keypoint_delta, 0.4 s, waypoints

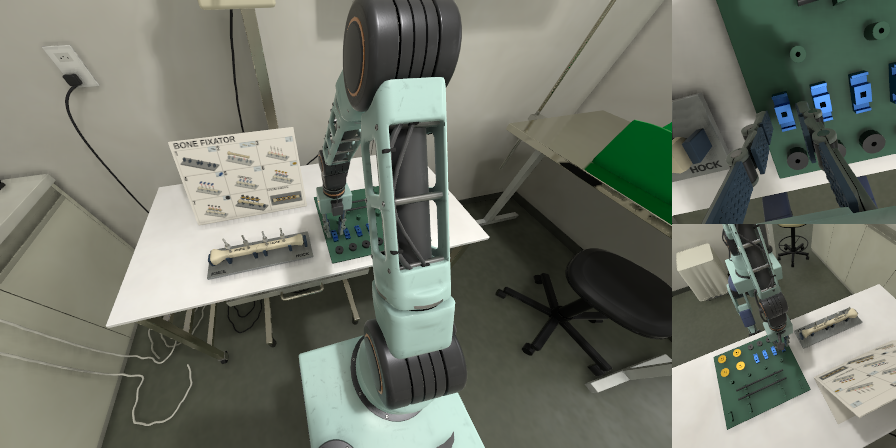R -5 613 489, 0 100 0, 97 0 25, 31. Base. Camera 1421, 0 76 64, 100 0 0

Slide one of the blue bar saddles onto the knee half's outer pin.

R499516499501501502501500502 B500500500
